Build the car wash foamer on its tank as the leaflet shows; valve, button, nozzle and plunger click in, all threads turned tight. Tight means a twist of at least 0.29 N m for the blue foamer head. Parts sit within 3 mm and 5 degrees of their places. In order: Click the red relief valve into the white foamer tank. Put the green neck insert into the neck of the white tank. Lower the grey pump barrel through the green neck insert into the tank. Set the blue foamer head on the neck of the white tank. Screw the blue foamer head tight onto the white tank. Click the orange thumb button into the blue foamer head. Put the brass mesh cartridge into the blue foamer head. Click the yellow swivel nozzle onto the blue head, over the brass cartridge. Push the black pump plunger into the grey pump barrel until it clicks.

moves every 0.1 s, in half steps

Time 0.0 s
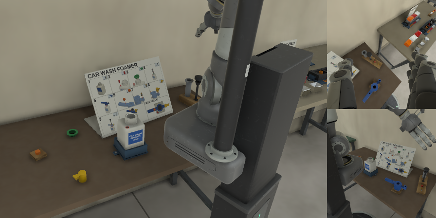C532 R569617603522573565596493474152t500408676i530590678m500590678r470590678e556520472

hold
Ri500503499r500503499
Ri500513494r500513494
Ri500520490r500520490
Ri500528483r500528483
Ri500522485r500522485
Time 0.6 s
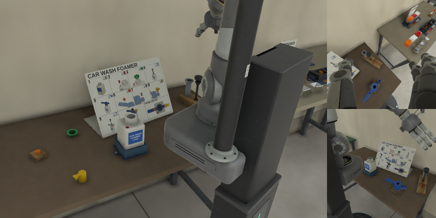C532 R569617603522573565596493474152t500407676i530615665m500590678r470615665e556520472

Ri500512491r500512491
Ri500506494r500506494
hold
Rt500501500m500499500
R502508501497506505500t500509500m500491500
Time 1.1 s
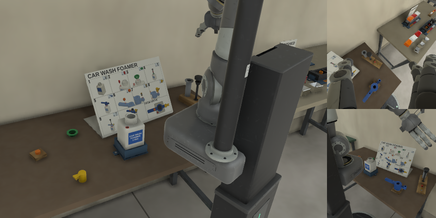C532 R569617603522573564596494474152t500408676i530619662m500589678r470619662e556520472

R506518501493514512500t500512500m500488500
R507530504490520522500t500511500m500489500
R505538508486526531500t500509499m500490499
R497540510485528538500t500508499m500489499
R490538513486526540500t500507499m500489499
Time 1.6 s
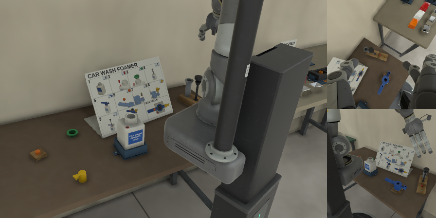C532 R569627605514585551587514453122t500424676i530619662m500570678r470619662e556520482

R483532518489524542500t500506500m500488500
R476526525493524544500t500507500m500487500
R474518533494522545500t500508500m500487500
R474510540498520547500t500509500m500488500
R477500547502520548500t500509500m500488497
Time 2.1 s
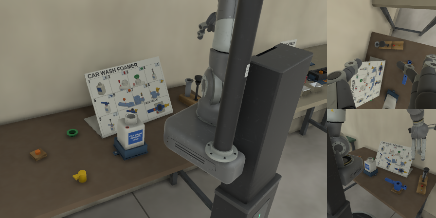C532 R562632614486588546562544434094t500434676i530619662m500552678r470619662e555521497

R480490553505520547500t500509500m500488492
R484482558509518545500t500509500m500487487
R491476562511518544500t500510500m500487486
R498474555511516537500t500510500m500489490
R503476541512512528500t500510498m500490495
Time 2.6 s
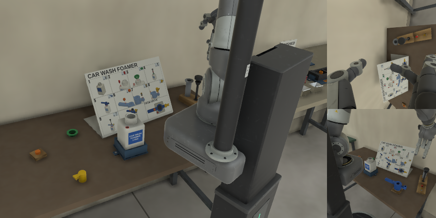C532 R559627629464574556529566431061t500447676i530619662m500531661r470619662e557525509

R504482525509508517500t500511491m500491498
Rt500512487
Rt500512484m500495500
Rt500512489m500495500
Rt500509494
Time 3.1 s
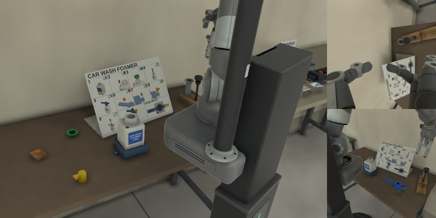C532 R559625631461571559524570432033t500466658i530619662m500522660r470619662e558525510

Rt500507498m500497500
Rt500505500
Rt500506501
Rt500506501 B497500500
Rt500505500 B487500500
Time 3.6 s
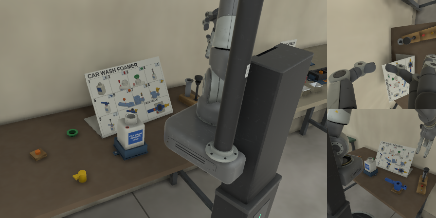C532 R559625631462571559524570432022t500474658i530619662m500520660r470619662e559525510

Rt500505500 B474500500
Rt500502499i500505496m500495498r500505496 B468500500
Rt500501500i500506495m500499500r500506495 B474500500
Rt500502498i500504496m500496498r500504496 B488500500
Rt500501500i500503497m500502501r500503497
